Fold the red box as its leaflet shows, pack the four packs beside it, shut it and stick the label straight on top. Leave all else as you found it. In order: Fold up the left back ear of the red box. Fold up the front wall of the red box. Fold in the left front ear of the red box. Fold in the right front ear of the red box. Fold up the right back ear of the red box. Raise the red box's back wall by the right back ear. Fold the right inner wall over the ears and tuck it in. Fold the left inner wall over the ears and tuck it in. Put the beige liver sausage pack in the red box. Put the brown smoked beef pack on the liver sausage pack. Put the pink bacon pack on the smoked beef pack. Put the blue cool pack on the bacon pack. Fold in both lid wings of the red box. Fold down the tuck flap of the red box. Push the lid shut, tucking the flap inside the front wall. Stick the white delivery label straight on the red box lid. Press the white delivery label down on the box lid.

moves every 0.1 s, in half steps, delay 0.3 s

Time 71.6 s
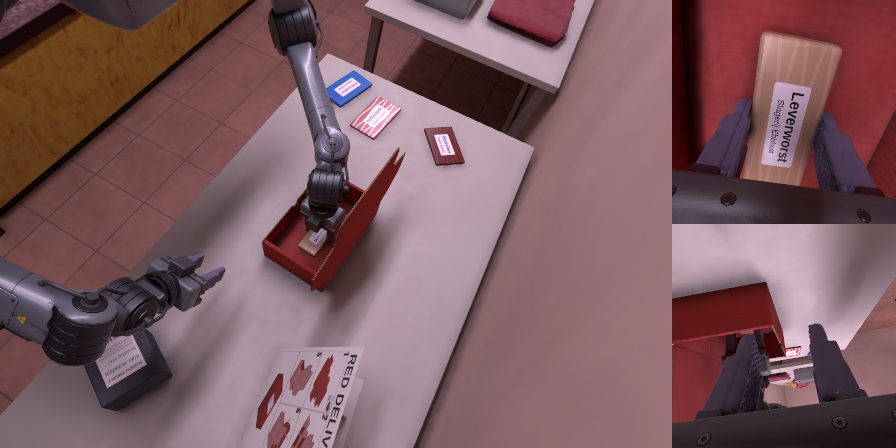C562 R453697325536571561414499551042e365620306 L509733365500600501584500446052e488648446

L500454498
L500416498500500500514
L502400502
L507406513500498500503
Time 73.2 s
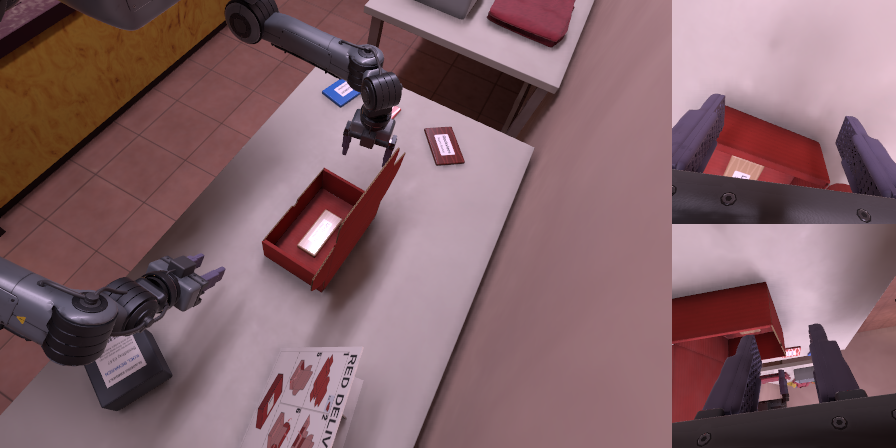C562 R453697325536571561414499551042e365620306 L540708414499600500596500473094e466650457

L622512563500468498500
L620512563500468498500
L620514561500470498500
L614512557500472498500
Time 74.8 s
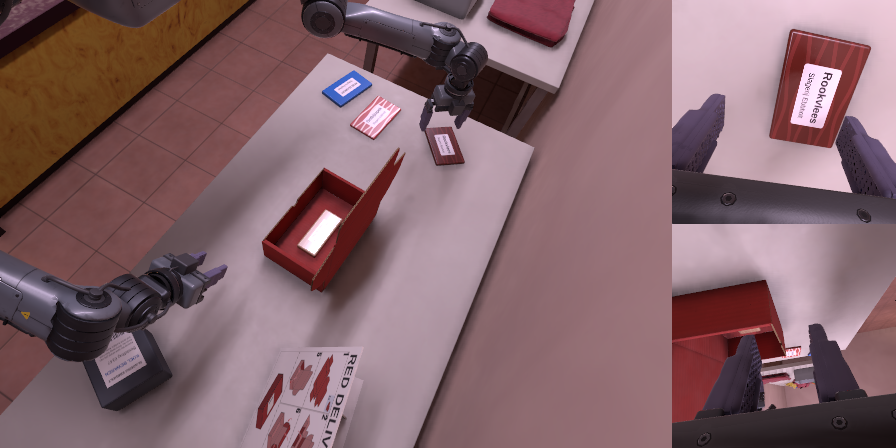C562 R456697330536571561414500551042e369620313 L593713447500600500599500517094e509644466

hold
hold
hold
hold
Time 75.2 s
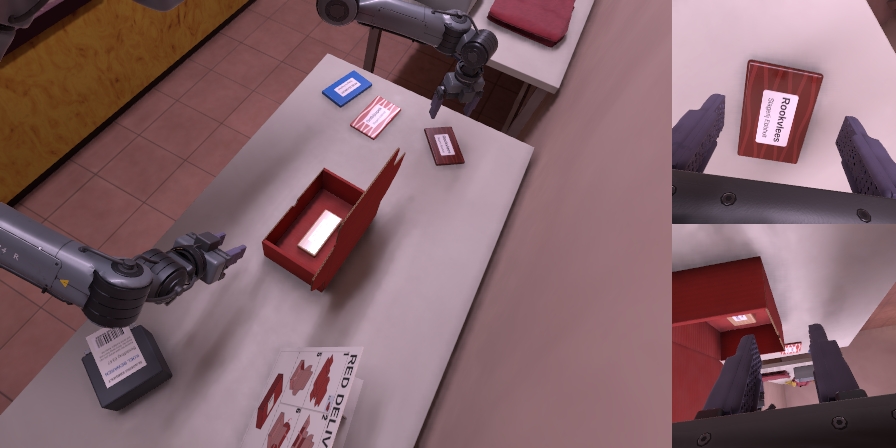C562 R462697337536571561414500551042e373620317 L598713454500600500599500517094e512644471

hold
hold
hold
L508532479499502508500
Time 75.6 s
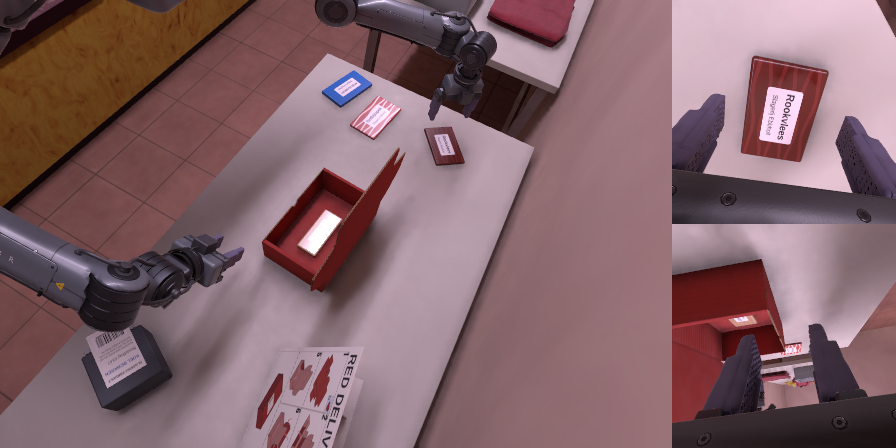C562 R461697336536571561414500551042e372620317 L598713454500600501598500517094e512644470

L515564459497502518500
L519570455497502518500
L515562465497502514500
L499552482
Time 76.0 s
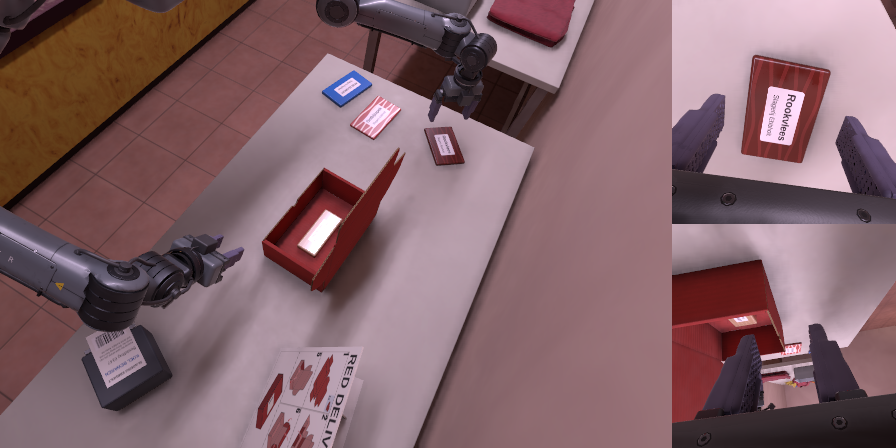C562 R461697337536571561414500551042e372620317 L598718451495600500599505516094e520640469

L490540493500500498500
L486530501503500486500
L490520499504500476500
L494512498503500482500
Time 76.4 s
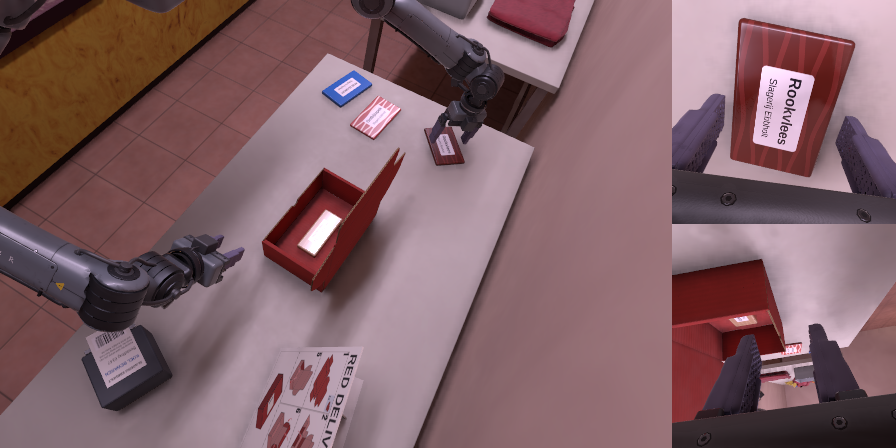C562 R461697336536571561414500551042e372620317 L601731444487599498598513515094e532632465

L498504498501500492500
hold
L500500500500500500497
hold
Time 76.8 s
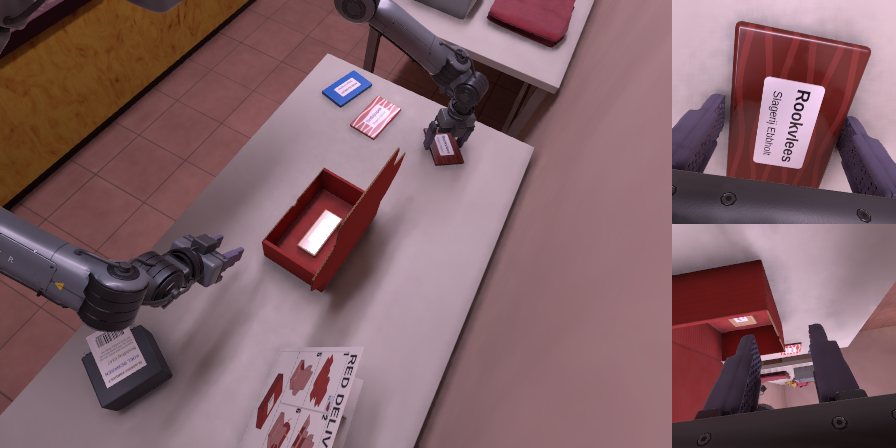C562 R461697337536571561414500551042e372620317 L599734444500600501599500515094e523638468

hold
hold
L500500502500500500497
hold
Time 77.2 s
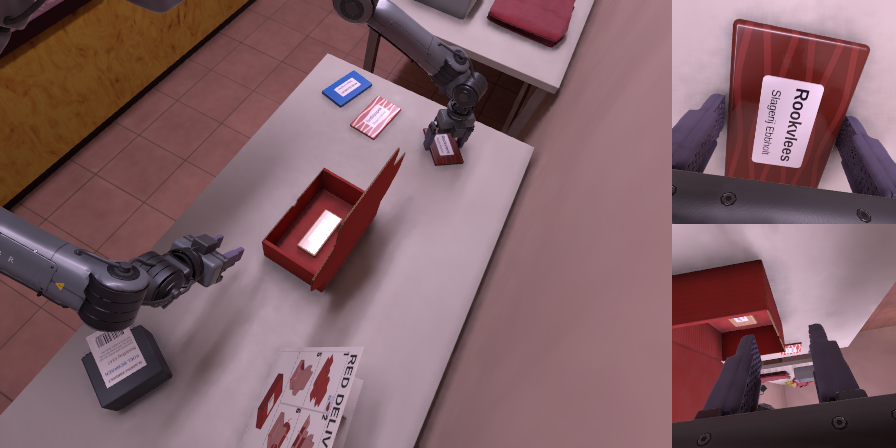C562 R461697337536571561414500551042e372620317 L599734444500600501599500516094e523638468

L500500500500500500497
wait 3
L496456496500502500500e468518502
L485416491500506500500
L453420480500514500500
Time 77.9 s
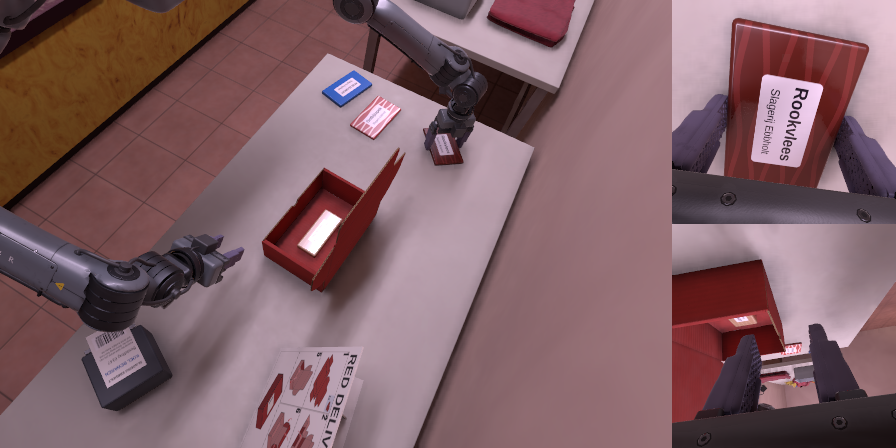C562 R461697337536571561414500551042e372620317 L599734444500600501599500516090e523638468

L422446468500522500500
L397464454500528502500
L386472447500534502500
L382474445500536500500
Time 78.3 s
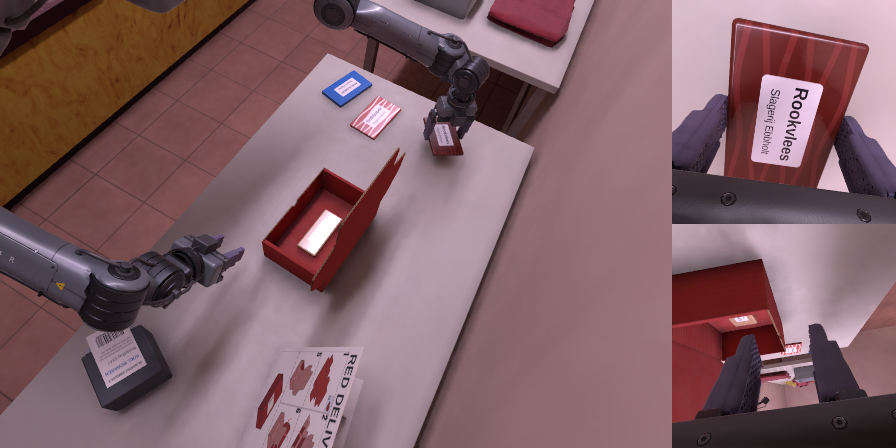C562 R461697337536571561414500551042e372620317 L590719440501600500600499505090e507646468

L380474445500536500500
L380474445500536502500
L384476443500534502500
L391480436500532502500
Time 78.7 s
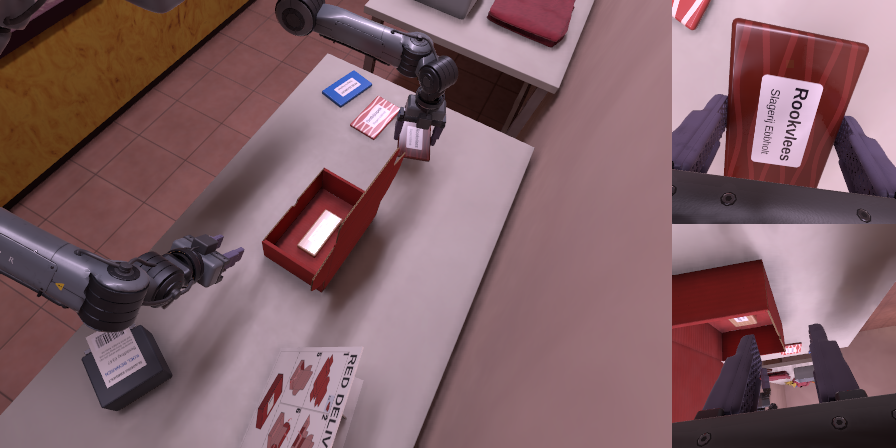C562 R461697337536571561414500551042e372620317 L564713428501600500598499479090e486650468

L399484426500526502500
L412490413500518500500
L425498402500512500500
L434502397500510502500
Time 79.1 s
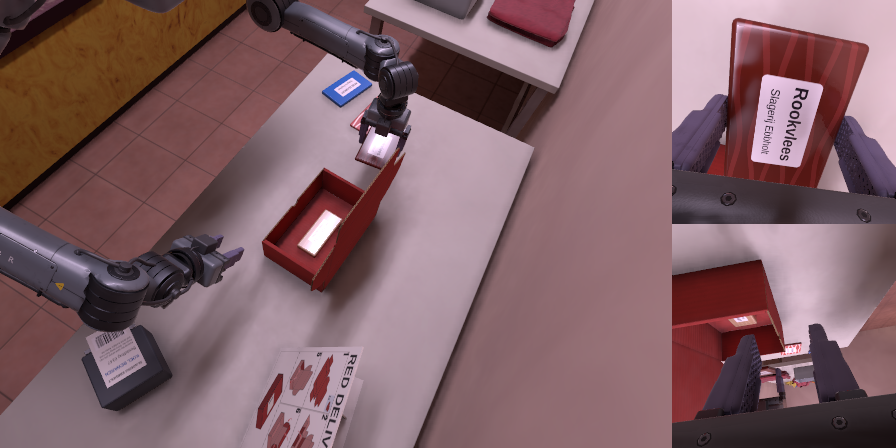C562 R461697337536571561414500551042e372620317 L540708415500600501591500458090e473650471

L436502393500508502500
L436502391498506502500
L438504393498506500500
L440506397500506500500
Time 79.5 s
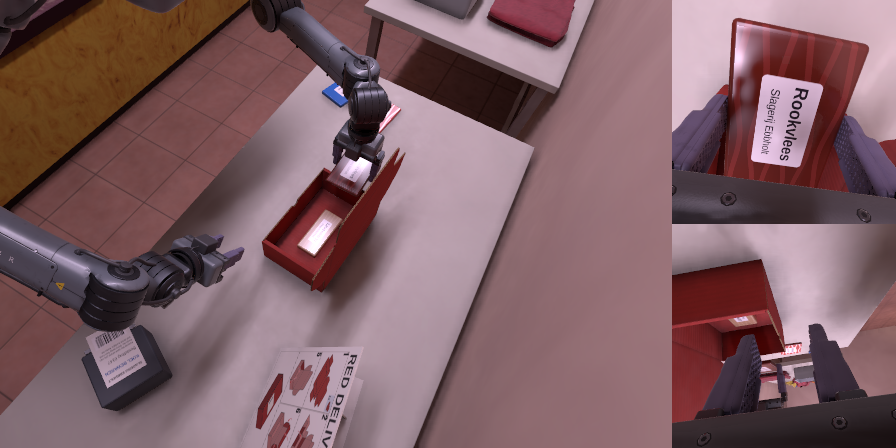C562 R461697337536571561414500551042e372620317 L525708393500600501587500450090e479650467

L445512406500506500500
L459534433
L479556464
L493572489
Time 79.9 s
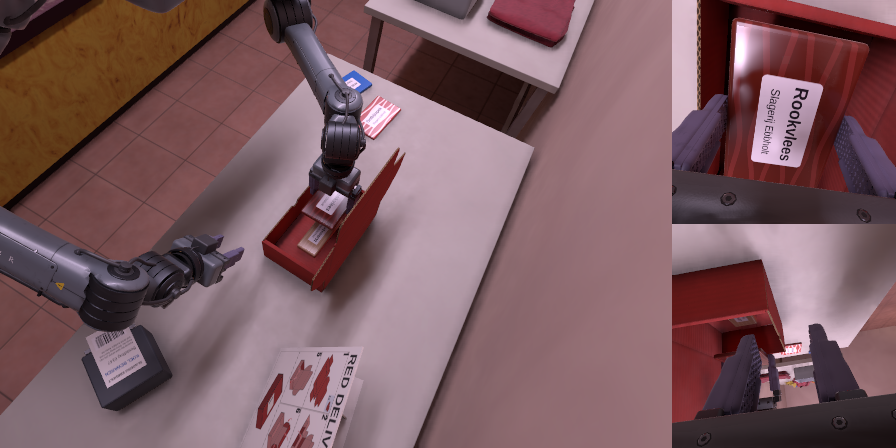C562 R461697337536571561414500551042e372620317 L512710370500600501585500447090e486649455

L498576498
L500562502
L502538502
L502516500
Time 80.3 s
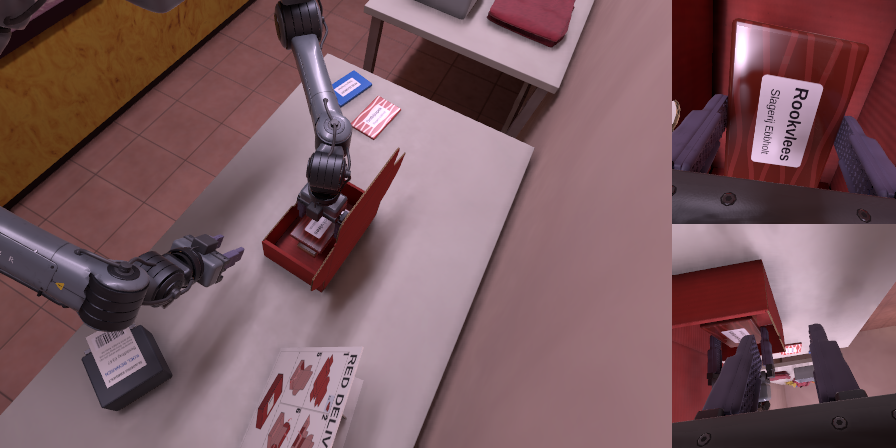C562 R461697337536571561414500551042e372620317 L509724365500600501584500446090e492647450

L500504500
hold
hold
L500502500500502500504
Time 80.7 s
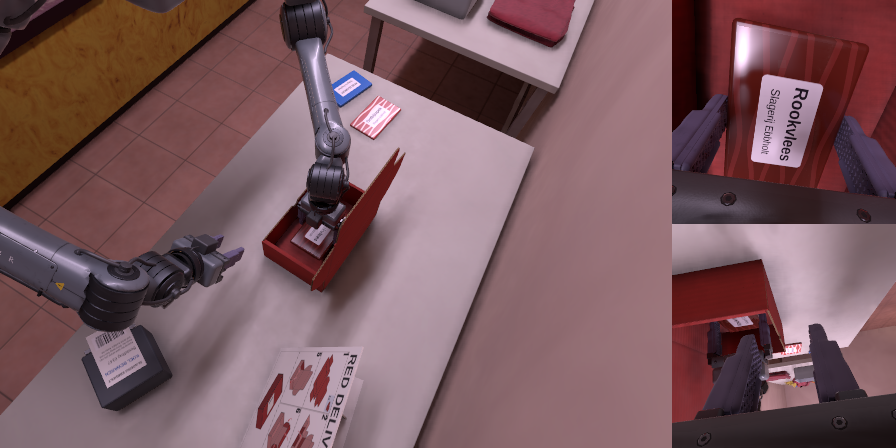C562 R461697337536571561414500551042e372620317 L509730365500600501584500446090e493646449

hold
hold
hold
L498474500
L498430500
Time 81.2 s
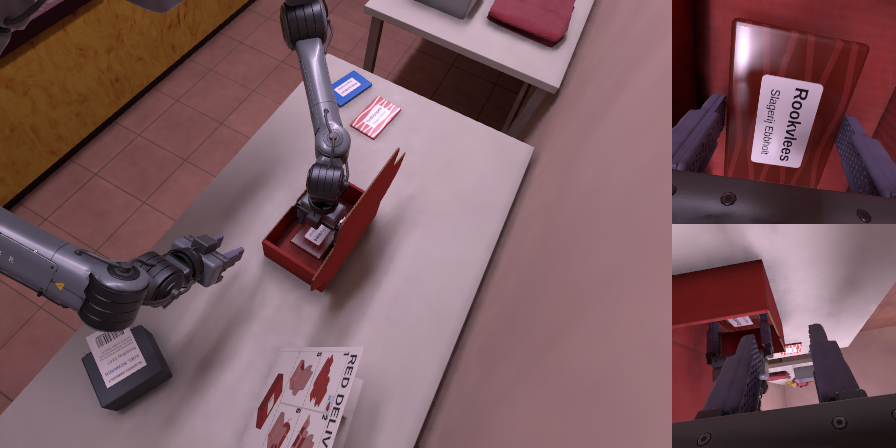C562 R461697337536571561414500551042e372620317 L509730365500600501584500446094e494646449

L504406506
L513410517
L529434546
L550466584
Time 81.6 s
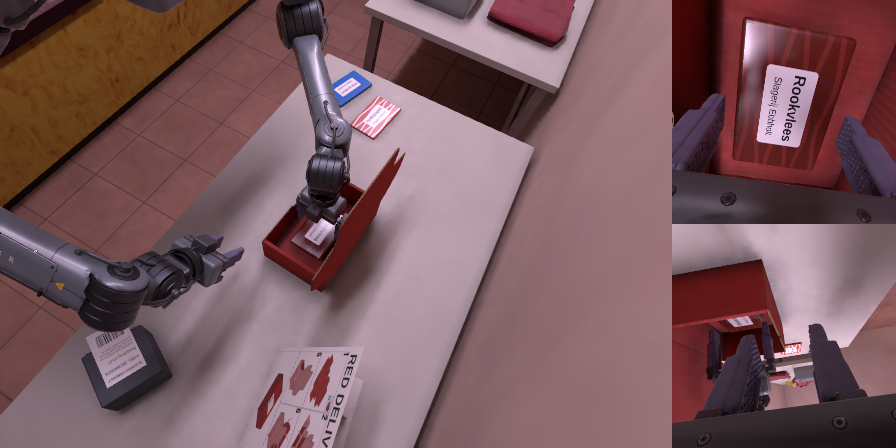C562 R461697337536571561414500551042e372620317 L509717366500600500584500446094e490648452

L566488611
L571496620
L571500620
L571500620
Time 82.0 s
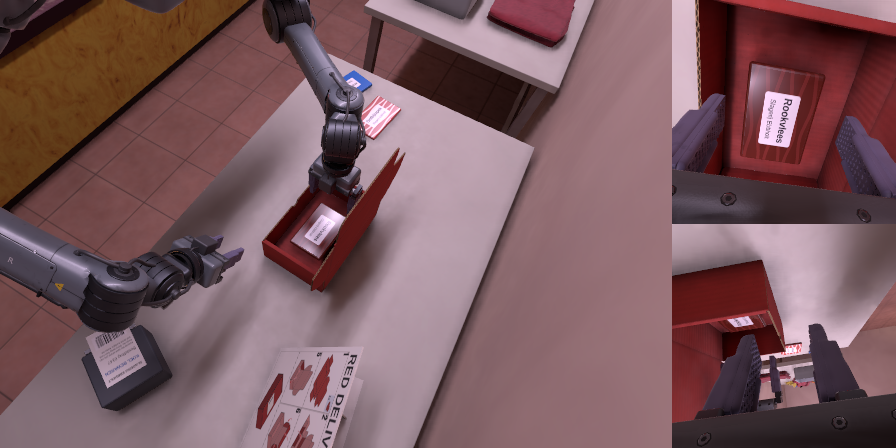C562 R461697337536571561414500551042e372620317 L519708382500600500584500446094e482650462

L571500620
L571502618
L571504618
L571506618
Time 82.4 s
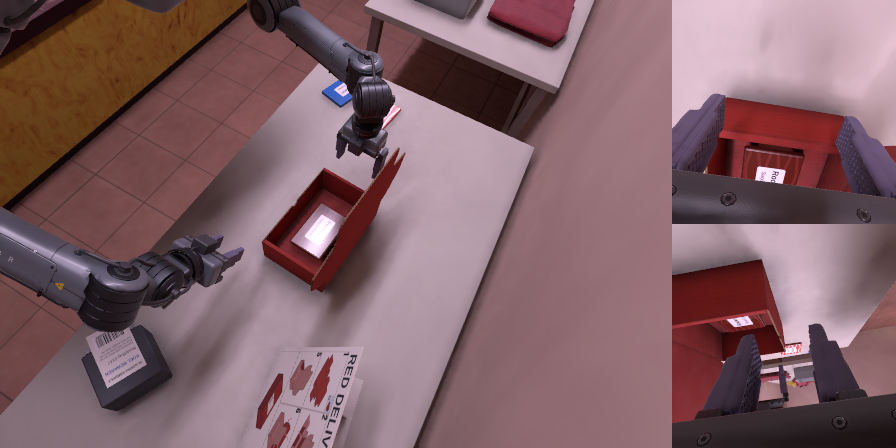C562 R461697337536571561414500551042e372620317 L535708408500600500584500446094e473650470

L572508616
L574508616
L574508616
L573510618
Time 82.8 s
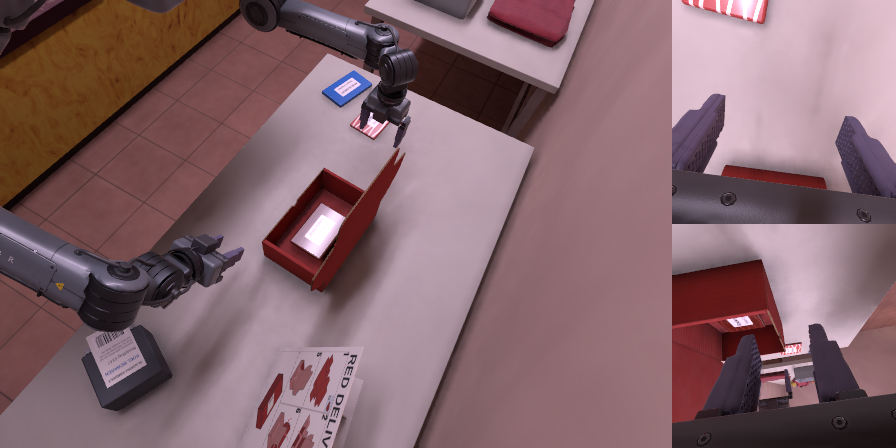C562 R461697337536571561414500551042e372620317 L550709435500600500584500446094e472650469

L573510618
L573508618
L573508618
L573508618
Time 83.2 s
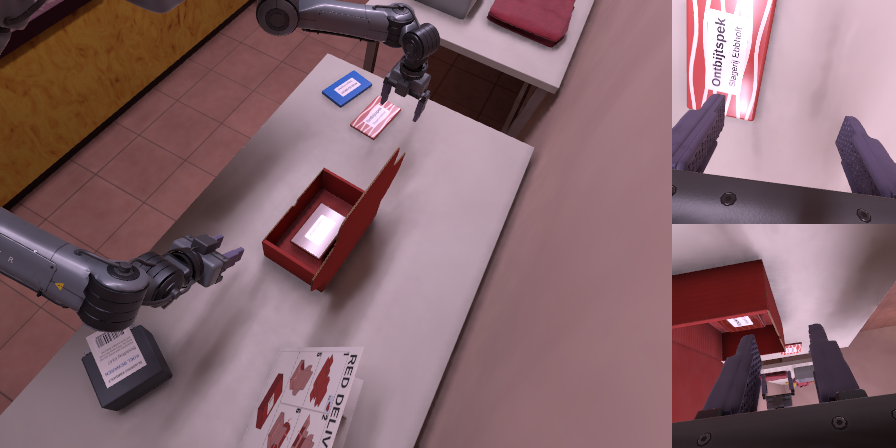C562 R461697337536571561414500551042e372620317 L566711461500600500584500446094e482650468

L555506590
L527502542
L504502504500502500500
L496502496
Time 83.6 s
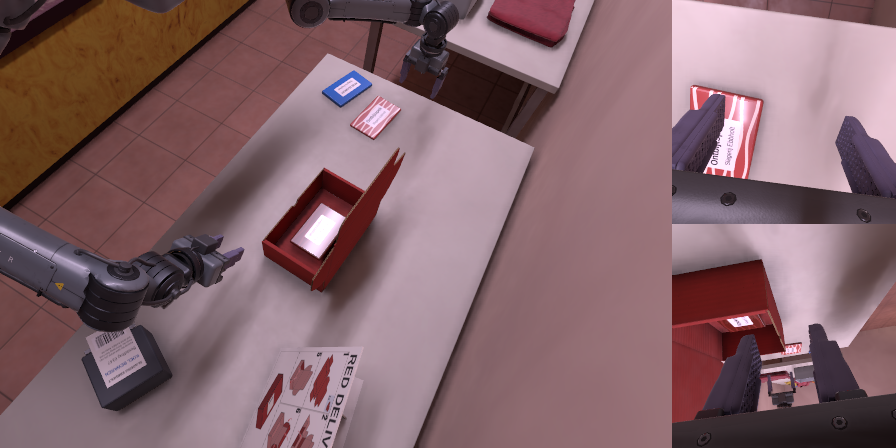C562 R461697337536571561414500551042e372620317 L581713485500600500584500446094e497648477

hold
B497497500
B488489499
B477478497
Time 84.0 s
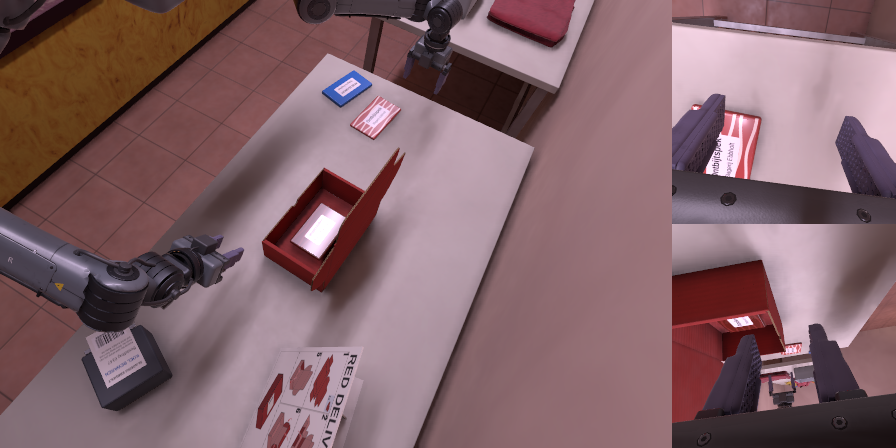C562 R461697337536571561414500551042e372620317 L582713485500600500583500445094e498648478

B468469496
B464465496
B466467497
B474474497
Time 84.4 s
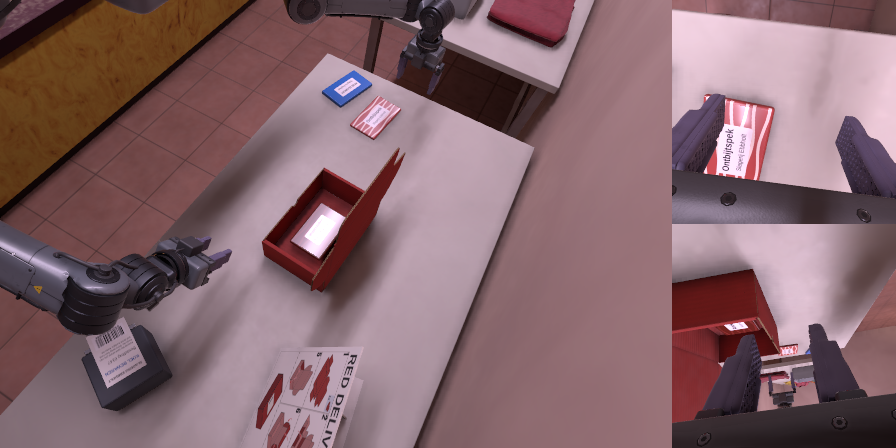C562 R449697334537571561414500552042e360620315 L570713482500600500583500444094e487648475

B485485498
hold
hold
hold
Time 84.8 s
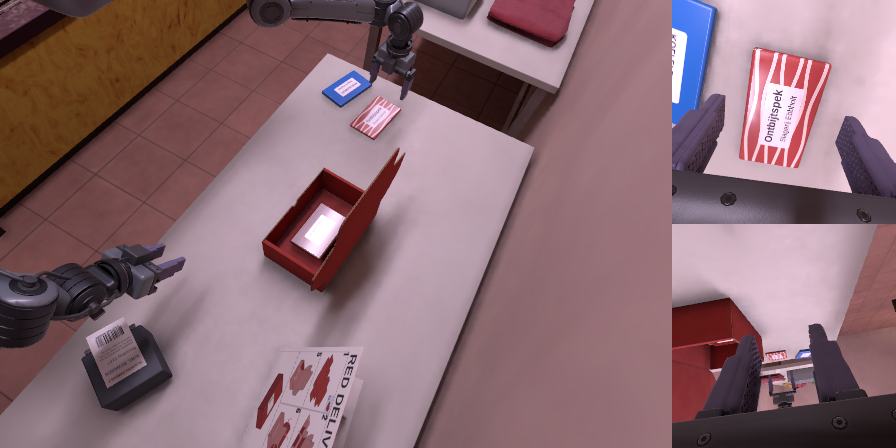C562 R431697329537571560415500553042e343620312 L554714476500600500582500443094e471648470

hold
hold
hold
hold
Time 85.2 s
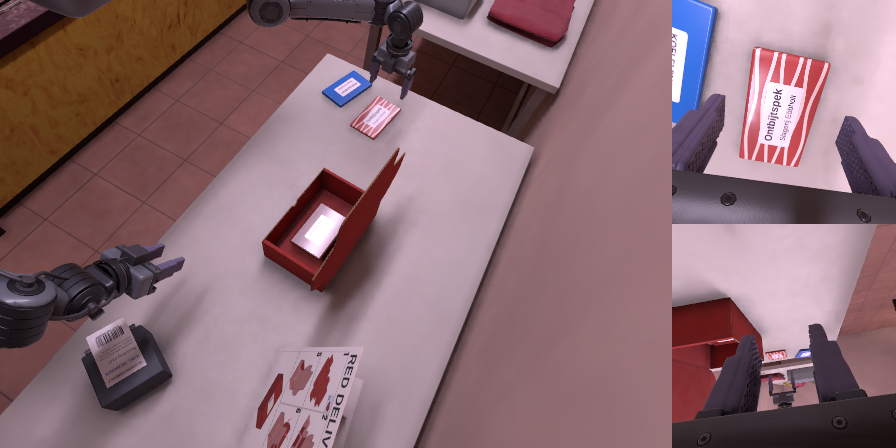C562 R432697330537571560415500553042e343620312 L555713477500600500583500443094e472648471

hold
L502500502500502500500
L504500502
L504500502500502500500
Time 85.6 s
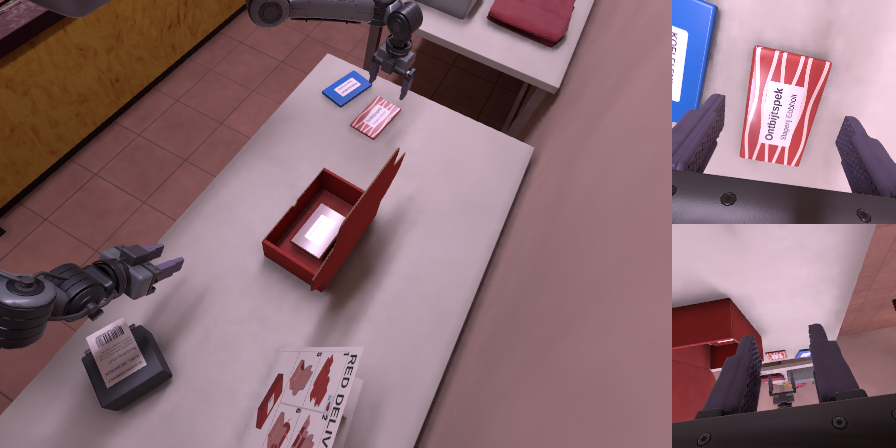C562 R432697330537571560415500553042e343620312 L555713477500600500582500443094e472648471

hold
hold
hold
hold
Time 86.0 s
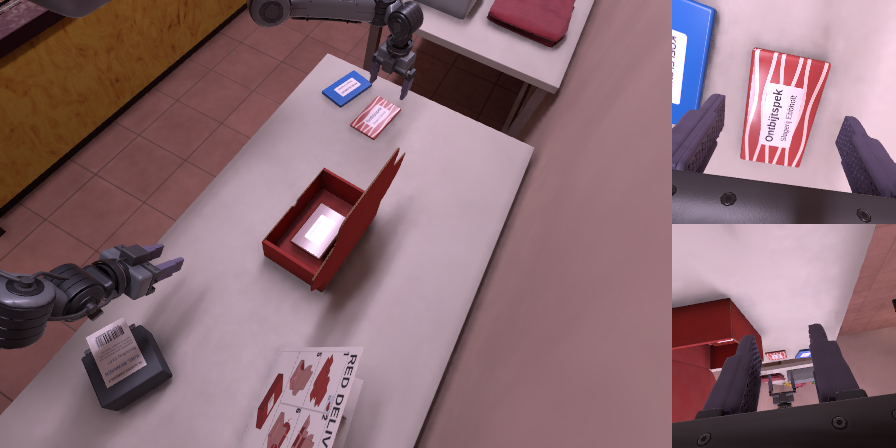C562 R432697330537571560415500553042e343620312 L556713477500600500582500442094e472647471

hold
L502498502
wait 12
L490532477506500506500
L481562458509502515500
L475574456511502515500
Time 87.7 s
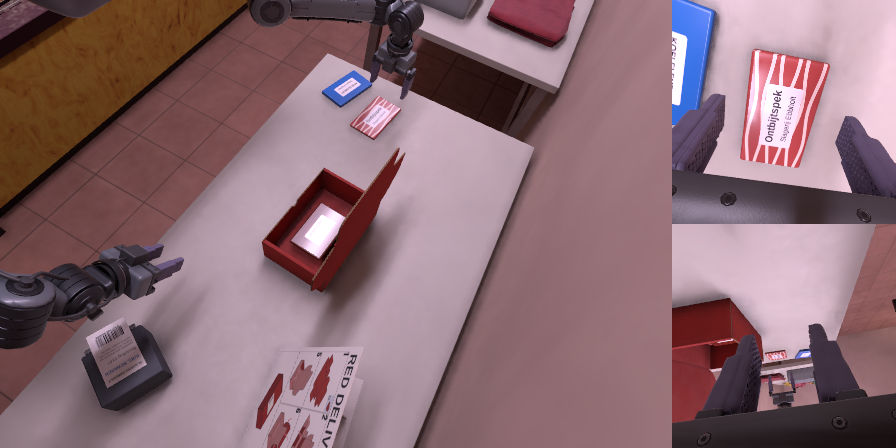C562 R432697330537571560415500553042e343620312 L556713477500600500582500442094e472647471

L481566464509502511500
L483554483
L490538499498500498500
L494526506491500487500
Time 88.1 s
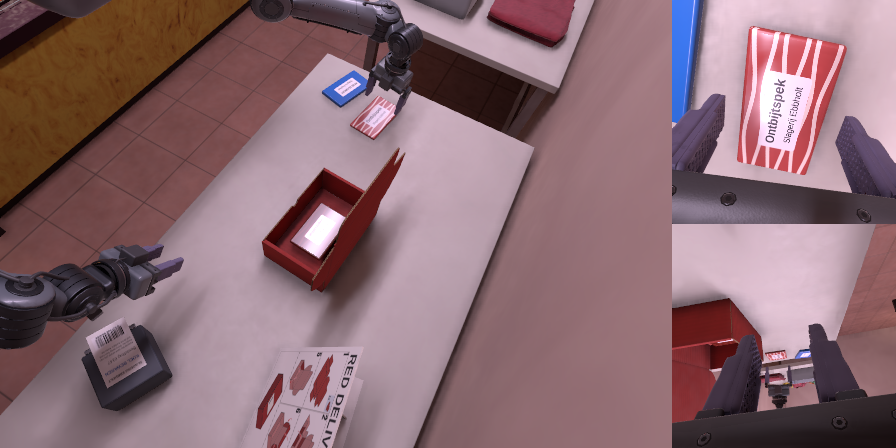C562 R432697330537571560415500553042e343620312 L552726470491599507580511442094e476646476

L496516504485500481500
L496508502489500485500
hold
hold
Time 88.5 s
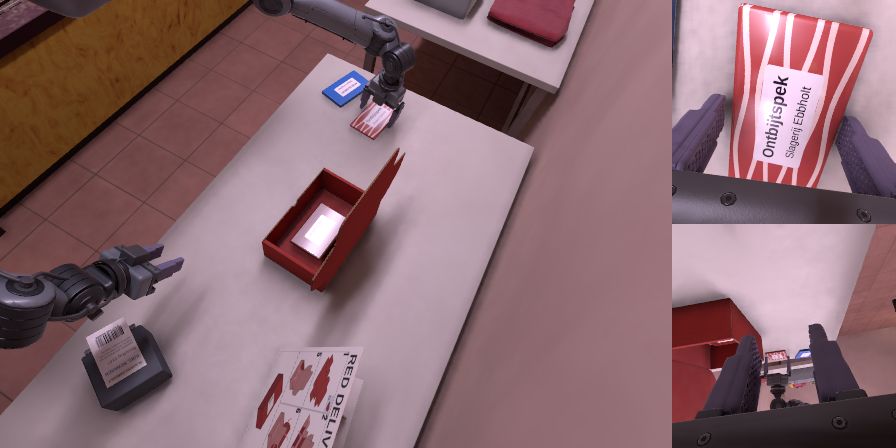C562 R432697330537571560415500553042e343620312 L550733469496600504581506441094e472646480

L500500498500500500497
hold
hold
L502500500500500500497
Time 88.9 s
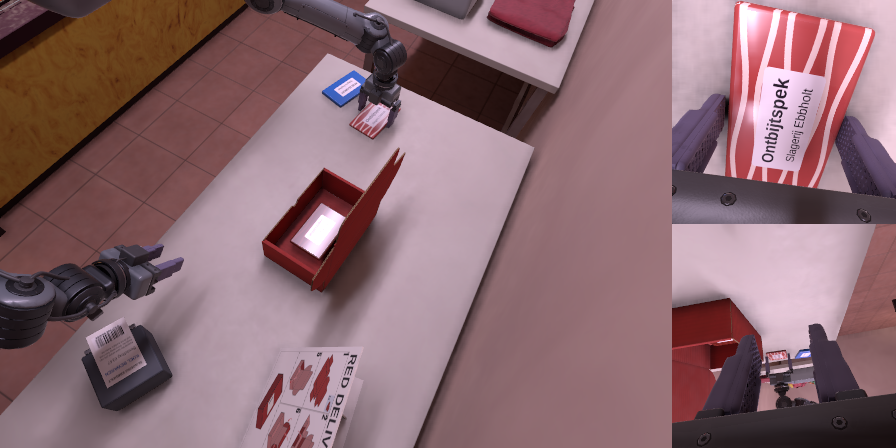C562 R432697330537571560415500553042e343620312 L550734469500600501581500441094e470646481

L502500500500500500497
L500500500500500500497
hold
hold
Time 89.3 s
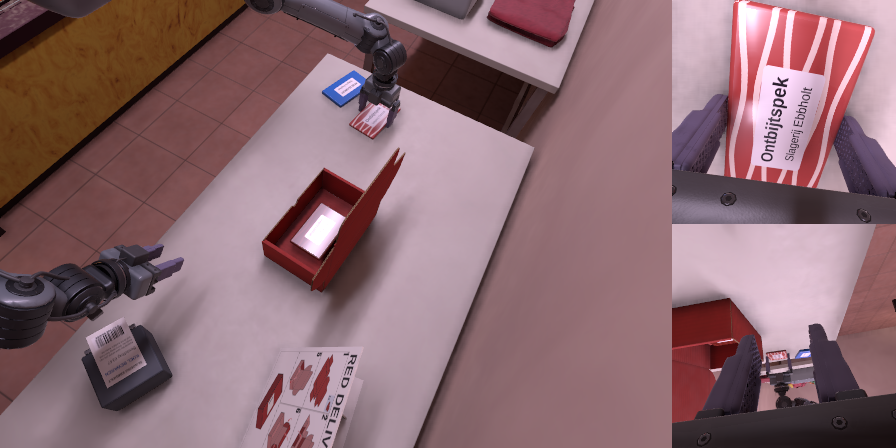C562 R432697330537571560415500553042e343620312 L550734469500600501581500441090e470646481

L498456494498500500497
L495416484
L487416457
L478440424502498500500
L468456397
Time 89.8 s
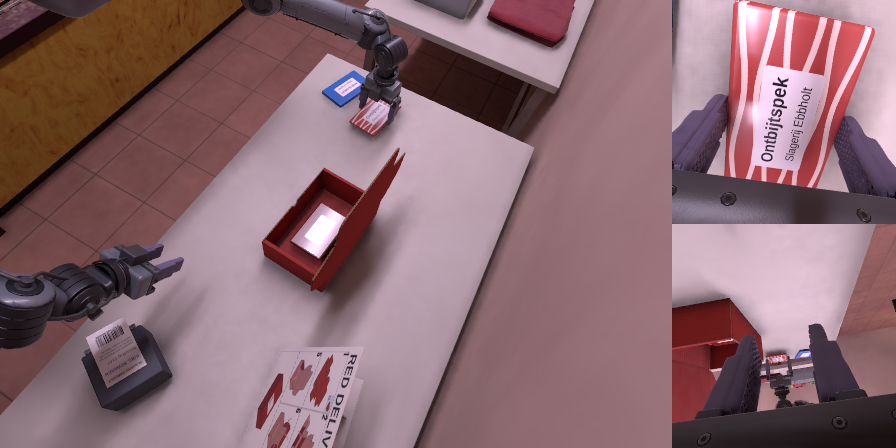C562 R432697330537571560415500553042e343620312 L549725467500600500581499441090e467648477

L465464383500498502500
L465468379500496502500
L465468379500496500500
L461472383
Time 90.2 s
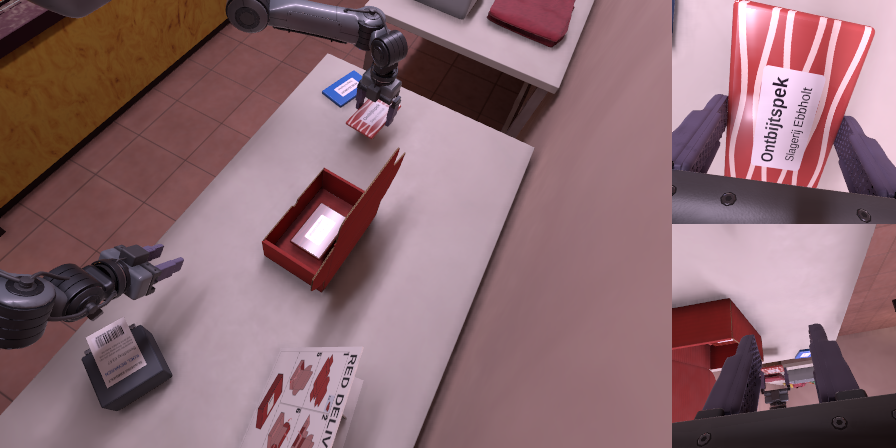C562 R432697330537571560415500553042e343620312 L542714447500600500582500442090e460650464

L457478382498498500500
L456486386
L454494388
L450500390
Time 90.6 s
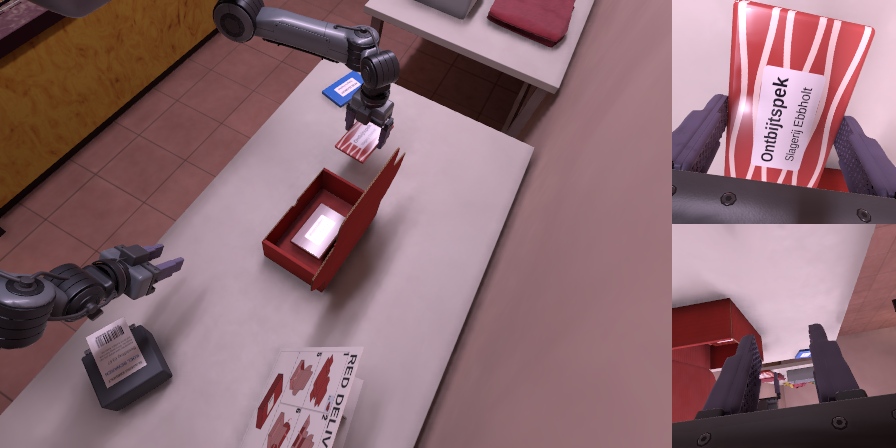C562 R432697330537571560415500553042e343620312 L534708421500600500583500444090e457650458

L448502390500498500500
L450502392
L450502392
L450502390
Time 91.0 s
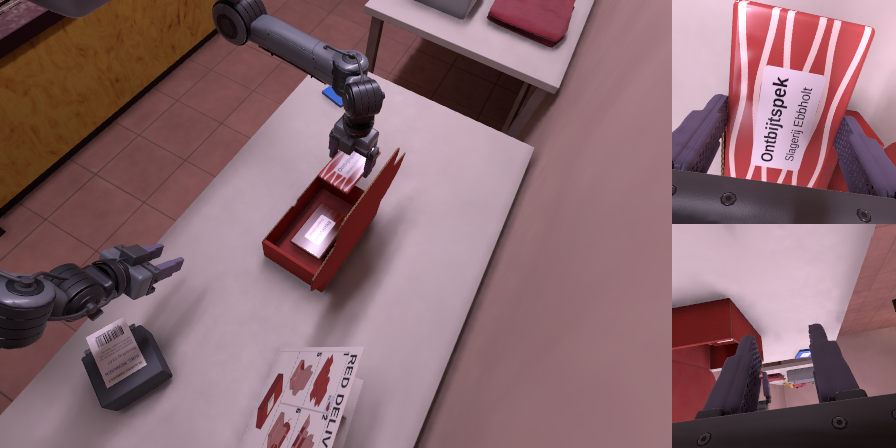C562 R432697330537571560415500553042e343620312 L523708396500600501583500445090e459650455

L452506396
L464524421
L478546450
L490564477
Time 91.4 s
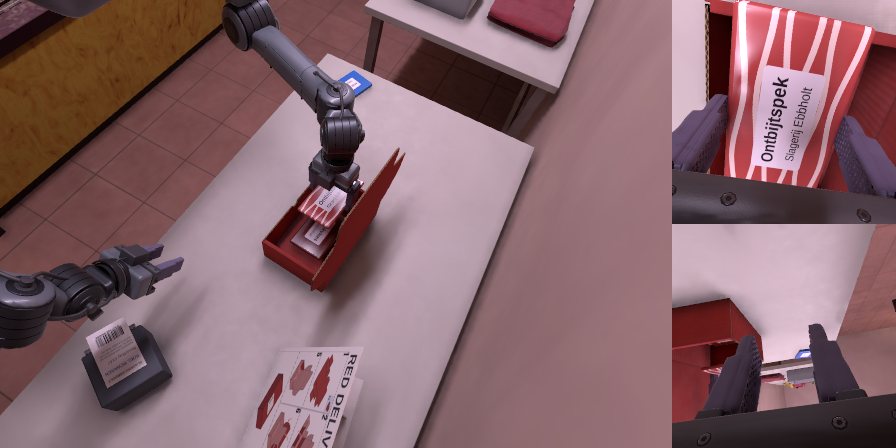C562 R432697330537571560415500553042e343620312 L512709372501600501584500445090e465648447

L496572494
L500558502
L502536502e504498498
L502516500
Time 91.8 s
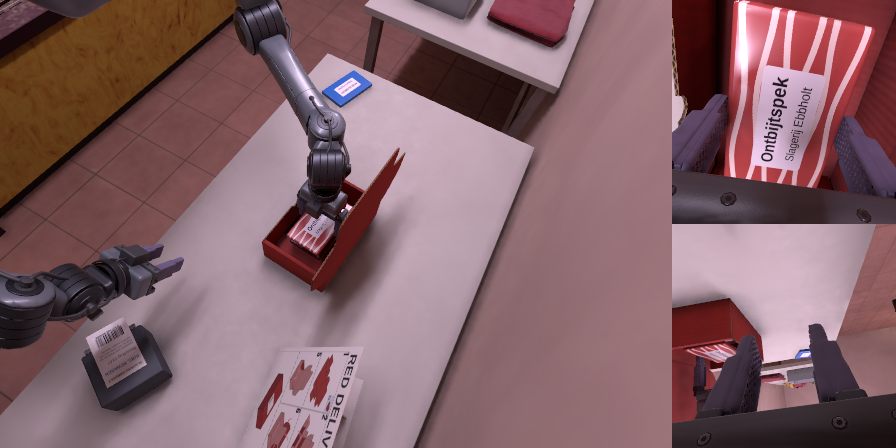C562 R432697330537571560415500553042e343620312 L508720365500600501584500445090e471646444

hold
hold
L500500500500500500510
hold
